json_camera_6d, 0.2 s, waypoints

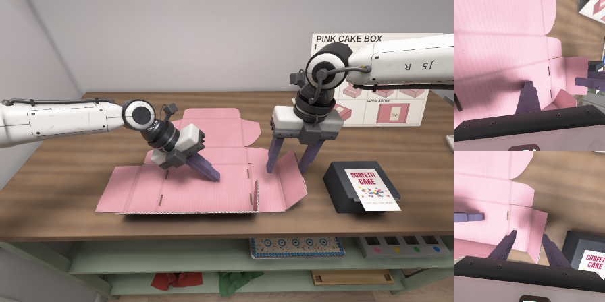R 148 41 527, -8 69 72, 100 4 6, 70. L -33 69 580, 58 55 60, 81 -41 -41, 0. Base. Head 0 46. Camera 1342, 0 -70 -72
{"right": {"position": [0.148, 0.041, 0.527], "rotation": [-0.013, -0.721, 0.693, 0.997, 0.043, 0.063], "gripper": 0.070}, "left": {"position": [-0.033, 0.069, 0.580], "rotation": [-0.019, -0.724, 0.689, 0.811, -0.414, -0.413], "gripper": 0.000}, "base": [0.000, 0.000, 0.000], "head": [0.000, 0.801]}

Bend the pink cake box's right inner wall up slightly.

{"right": {"position": [0.179, 0.039, 0.547], "rotation": [-0.013, -0.720, 0.694, 0.996, 0.050, 0.070], "gripper": 0.070}, "left": {"position": [-0.035, 0.077, 0.585], "rotation": [-0.017, -0.719, 0.695, 0.820, -0.408, -0.402], "gripper": 0.000}, "base": [0.000, 0.000, 0.000], "head": [0.000, 0.801]}
